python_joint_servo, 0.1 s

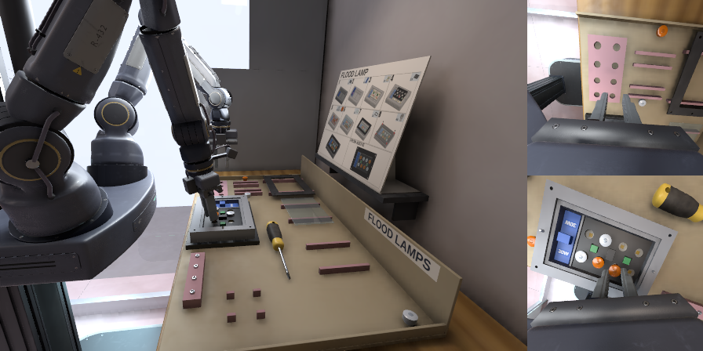R joints -33 42 -1 128 -59 20 63, 336 -27 60, 16 7 -98, 42 -91 0, 21. L joints 14 19 11 122 -36 43 -67, 367 253 119, 0 0 -100, 100 0 0, 26. Torso joints 529. Base. Camera 369 -672 365, 15 94 -30, 99 -15 2
right.servo_j([-0.576, 0.727, -0.024, 2.232, -1.029, 0.355, 1.091])
right.gripper.move(0.021)
left.servo_j([0.248, 0.338, 0.188, 2.128, -0.620, 0.755, -1.169])
left.gripper.move(0.026)
torso.move(0.529)
base.move(0.000, 0.000, 0.000)

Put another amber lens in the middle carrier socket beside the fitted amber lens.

right.servo_j([-0.571, 0.727, -0.024, 2.230, -1.029, 0.354, 1.087])
right.gripper.move(0.018)
